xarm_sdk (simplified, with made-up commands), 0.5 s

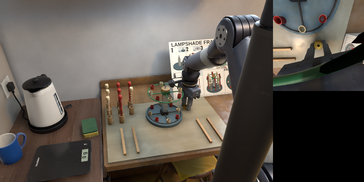R 572 147 24, 1 0 -100, 84 54 1, 28. Base. Camera -265 261 623, 84 13 -53, 14 -99 -2
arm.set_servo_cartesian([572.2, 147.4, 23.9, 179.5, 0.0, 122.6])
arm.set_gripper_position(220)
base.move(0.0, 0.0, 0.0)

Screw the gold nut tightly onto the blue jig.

arm.set_servo_cartesian([571.8, 147.8, 81.3, 179.7, 0.0, 129.5])
arm.set_gripper_position(9)
